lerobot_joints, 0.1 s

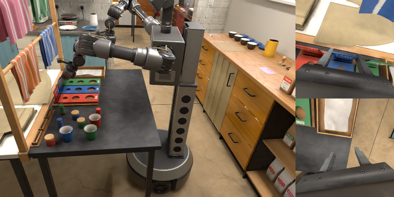R joints 129 40 -114 129 -72 18 -33, 441 -262 167, 10 1 -99, 49 -87 4, 61. L joints 103 9 -115 86 -65 -27 -5, 696 107 79, 66 9 -74, 13 -99 0, 70. Torso joints 625. Base. Camera 171 1295 722, -3 -85 -52, -100 0 5
{"right_j1.pos": 128.9, "right_j2.pos": 39.9, "right_j3.pos": -114.2, "right_j4.pos": 128.8, "right_j5.pos": -72.2, "right_j6.pos": 18.2, "right_j7.pos": -32.9, "right_grip.pos": 55, "left_j1.pos": 103.4, "left_j2.pos": 8.6, "left_j3.pos": -114.8, "left_j4.pos": 86.3, "left_j5.pos": -64.6, "left_j6.pos": -27.1, "left_j7.pos": -5.0, "left_grip.pos": 63, "t1.pos": 625.2, "forward.pos": 0.0, "left.pos": 0.0, "turn_left.pos": 0.0}

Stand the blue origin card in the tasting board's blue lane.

{"right_j1.pos": 128.9, "right_j2.pos": 39.9, "right_j3.pos": -114.2, "right_j4.pos": 128.8, "right_j5.pos": -72.2, "right_j6.pos": 18.2, "right_j7.pos": -32.9, "right_grip.pos": 55, "left_j1.pos": 103.1, "left_j2.pos": 8.6, "left_j3.pos": -114.9, "left_j4.pos": 86.2, "left_j5.pos": -64.3, "left_j6.pos": -27.3, "left_j7.pos": -5.1, "left_grip.pos": 61, "t1.pos": 625.2, "forward.pos": -0.1, "left.pos": 0.0, "turn_left.pos": 0.0}
